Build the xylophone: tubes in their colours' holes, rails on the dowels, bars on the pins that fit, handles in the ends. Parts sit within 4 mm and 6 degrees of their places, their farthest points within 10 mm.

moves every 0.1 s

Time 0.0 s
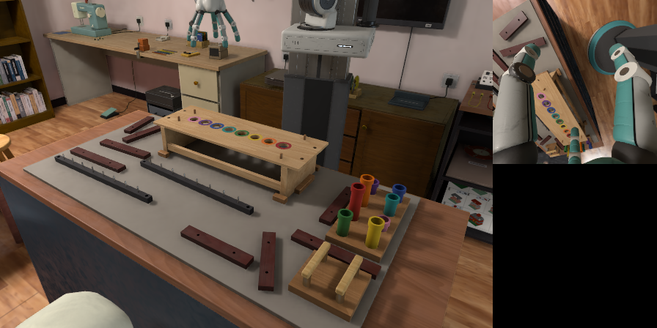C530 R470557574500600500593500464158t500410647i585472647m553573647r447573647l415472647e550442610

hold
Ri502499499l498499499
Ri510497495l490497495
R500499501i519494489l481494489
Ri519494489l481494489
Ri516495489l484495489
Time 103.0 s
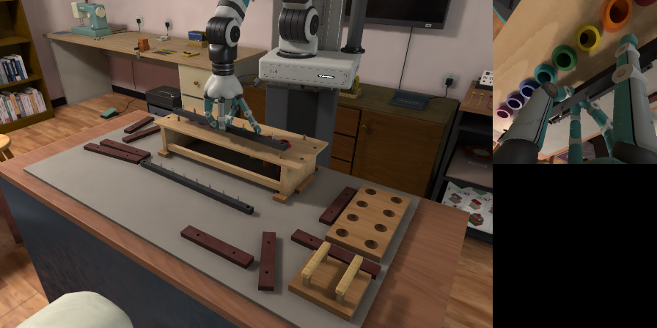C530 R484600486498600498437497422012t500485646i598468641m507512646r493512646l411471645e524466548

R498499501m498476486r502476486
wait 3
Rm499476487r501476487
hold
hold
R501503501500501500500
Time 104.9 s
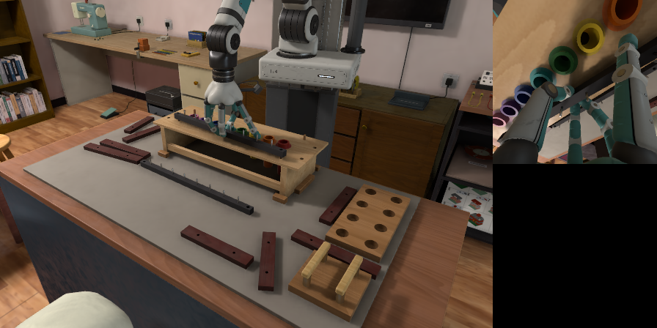C530 R484605486498600498436497423012t500485646i598468641m508511646r492511646l411471645e523468546

R500503501
R500504501t500530478m502476488r498476488
R500504501
hold
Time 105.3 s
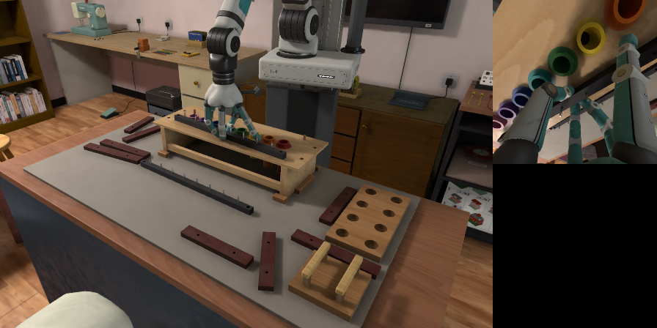C530 R484606486498600498436497423013t500485646i598468641m508511646r492511646l411471645e522468545

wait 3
Rm503476488r497476488
hold
hold
Rt500516490i501500499m501487494r499488494
R500499501t500501500i501500500m499500500r501500500
Rt500499500m501500500r499500500
R500499501m501501500r499500500
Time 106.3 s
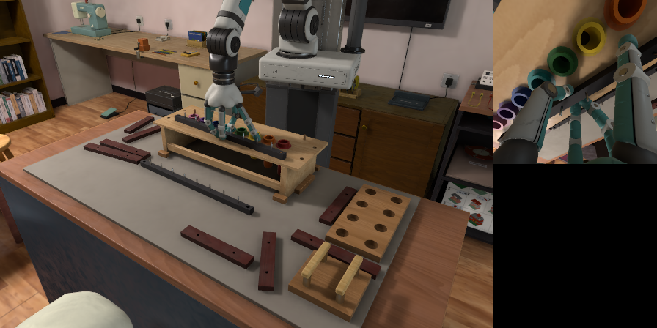C530 R484606486498600498436497423016t500483647i598468642m508513646r492513646l411471645e522468545

Rt500500499r499500499
Rt500500499m502501499r498501499l498499499
Rt500496500m504504500r496504500l497499499
R500497501t500498499i503499498m503502500r497502500l495498497
R500491501t500495500i506498496m504504501r496504501l491497495
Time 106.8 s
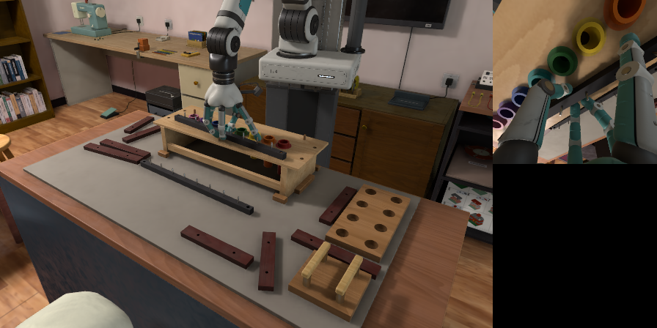C530 R484606486498600498436497423023t500480646i599468640m511516646r489516646l407470643e522468545

R498483500t500493500i510497493m505506501r495506501l487496492
R495473497t500490500m506508500r494508500l488496492
R490469491500499500500t500490500i508497493m506509500r493509500l489497493
R483477483i507498494l492497494
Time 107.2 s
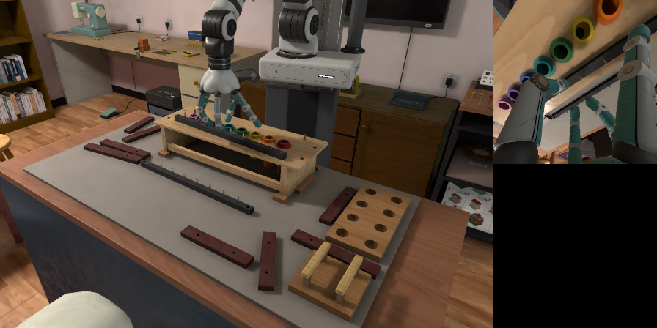C530 R481595483497600498437497422044t500469646i608465634m517524646r483524646l393465634e525466549

R477494476501499499500t500497500l493498494
R472513471501498499500
R471528469500498499500m501501500l496499496
R473538472500498499500l496499496
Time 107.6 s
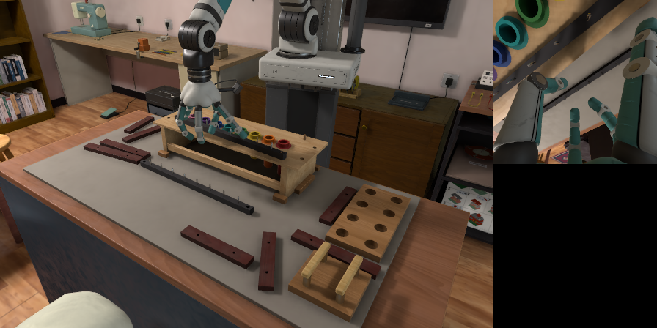C530 R469602470500600499439499421049t500467646i612464630m519526646r481526646l391465633e516474538

R477542477l496499496
R481542482500499500500l496498496
R485538487
R490528492499499500500l496498496
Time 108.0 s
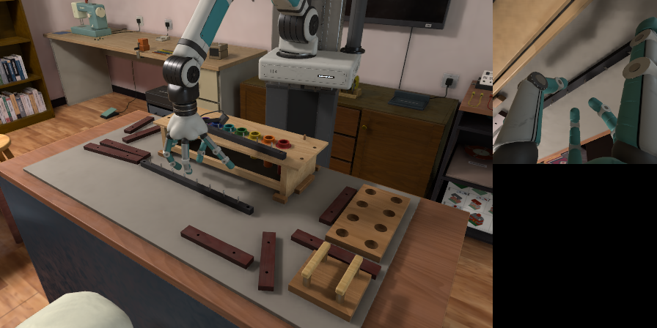C530 R461620462500600500440501420050t500467646i612464630m519527646r481527646l390464632e506489526

R495515496l496499496
R498505499
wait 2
R501499501
hold
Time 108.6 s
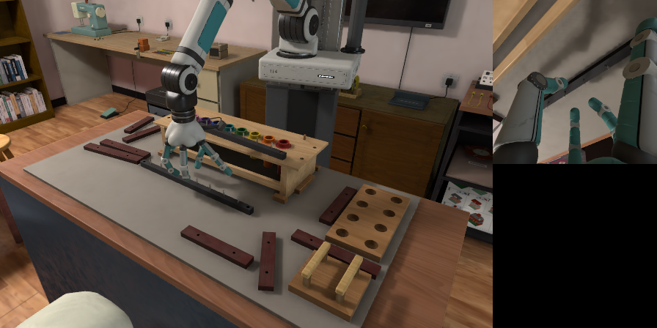C530 R460622461500600500441500420050t500467646i612464630m519527646r481527646l389464631e504492524

hold
R500504501t500501500m500499500l498499498
R501510501t500504500m498496500r503497500
R501518501t500508500m496494500r505494500
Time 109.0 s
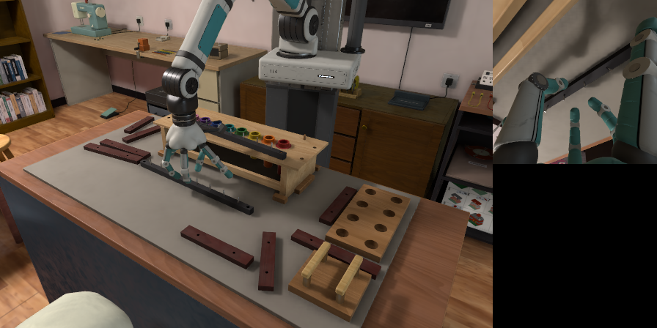C530 R461626461500600499441500420046t500470646i612464630m518525647r482526646l389464631e504493523

R501523501t500510500m494492500r506491500
R500520501t500511500m493491500r507490500
R500512501500499501500t500511500m493490500r507490500
R500505501t500512500m493490500r507490500
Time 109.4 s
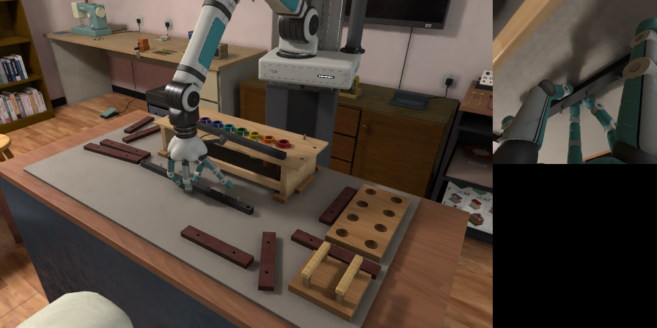C530 R461633461500600500441500419021t500482647i612464630m511515647r489515647l389464631e502498520

R501502501500500500500t500503498m498497498r502497498
Rt500511493i498500501m494492494r506492494l501500501
Rt500521484i496501504m489484486r511484486l503501503
Rt500526481i494502505m487481484r513480484l506502505
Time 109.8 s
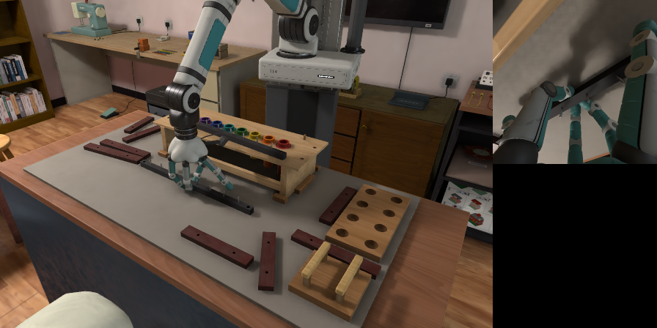C530 R461634461500600500441500419014t500485645i610464632m507513645r493513645l390464632e502498520

Ri494502505m489481486r511481486l508503506
Rt500525482i494502505m491482487l507502506
Ri494502505r509481487l506502505
Ri494502504m492481488l506502504
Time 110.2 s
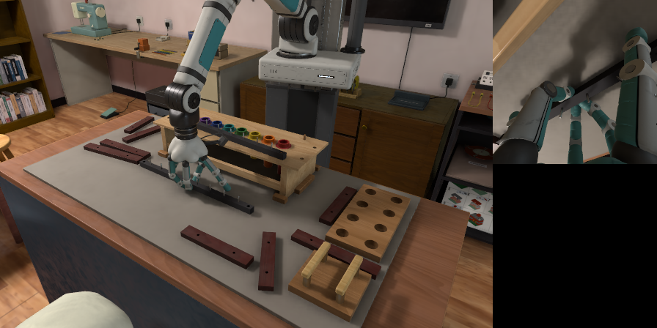C530 R461634461500600500441500419013t500486645i603467637m507513644r493513644l398467638e502498520

Ri494502504
Rr508480487l502501501
Ri495502503
R500498501i495502503m493481487
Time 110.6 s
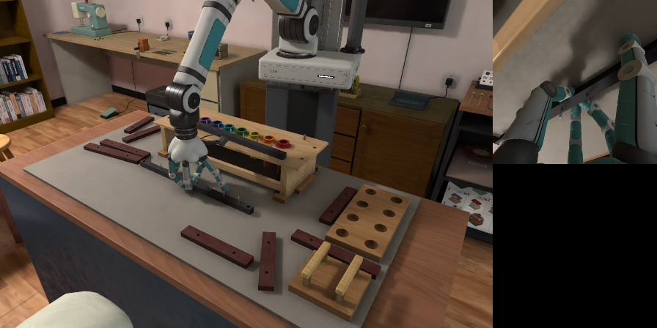C530 R461634461500600500441500419013t500485645i597469641m507512644r493512644l405469643e502498520

R500493501
R500486501i496501502r507480487
R502474504
R505463507i497501501m494480488
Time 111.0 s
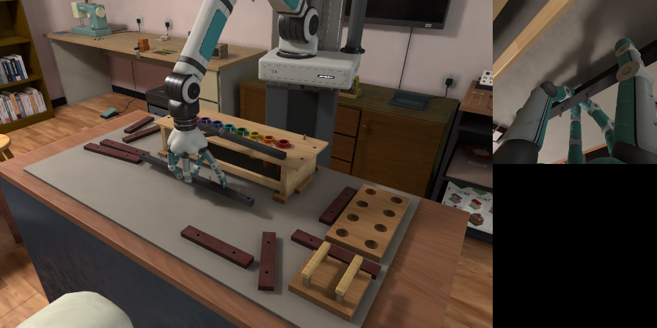C530 R461626462500600500441500419013t500485645i593470644m507512644r493512644l405469643e504494522

R510456511
R513454515i497501501r506479487
R515454518
R517455521
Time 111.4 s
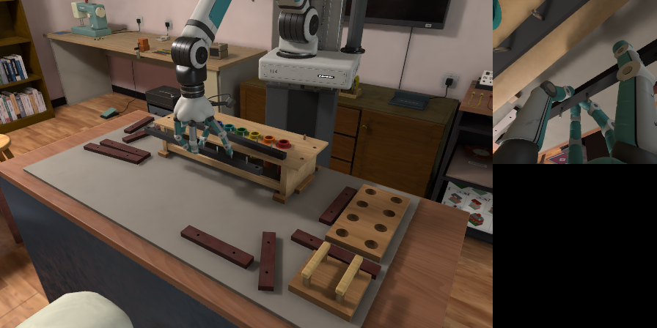C530 R467606469500600499441499419013t500485645i590471645m507512644r493512644l405469643e511480532

R520458524501499500500
R523463528t500526481m495480488r505479487
R527472533500498499500
R530482537500498499500
